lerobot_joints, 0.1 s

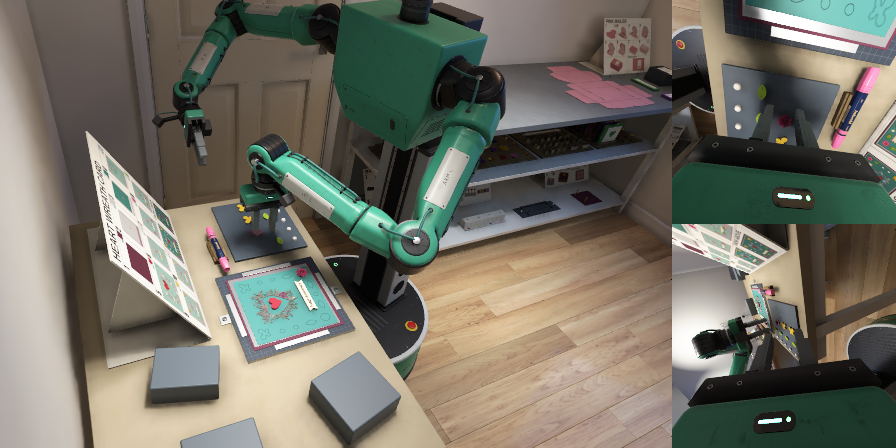R joints 35 79 -63 112 -36 34 1, 487 -282 944, 29 85 -44, -15 -41 -90, 31. L joints 54 19 -68 104 58 -105 146, 502 15 907, 0 0 -100, 95 -32 0, 31. Torso joints 691. Base. Camera 1092 727 1666, -61 -50 -62, -71 69 14
{"right_j1.pos": 34.6, "right_j2.pos": 78.6, "right_j3.pos": -62.7, "right_j4.pos": 112.3, "right_j5.pos": -35.7, "right_j6.pos": 33.6, "right_j7.pos": 0.7, "right_grip.pos": 28, "left_j1.pos": 54.0, "left_j2.pos": 18.5, "left_j3.pos": -68.1, "left_j4.pos": 103.9, "left_j5.pos": 58.2, "left_j6.pos": -104.9, "left_j7.pos": 146.0, "left_grip.pos": 28, "t1.pos": 691.2, "forward.pos": 0.0, "left.pos": 0.0, "turn_left.pos": 0.0}

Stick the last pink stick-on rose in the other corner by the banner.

{"right_j1.pos": 34.7, "right_j2.pos": 78.6, "right_j3.pos": -62.8, "right_j4.pos": 112.3, "right_j5.pos": -35.8, "right_j6.pos": 33.5, "right_j7.pos": 0.9, "right_grip.pos": 28, "left_j1.pos": 53.9, "left_j2.pos": 14.9, "left_j3.pos": -69.3, "left_j4.pos": 101.6, "left_j5.pos": 56.9, "left_j6.pos": -104.4, "left_j7.pos": 147.4, "left_grip.pos": 28, "t1.pos": 691.6, "forward.pos": 0.0, "left.pos": -0.1, "turn_left.pos": 0.0}
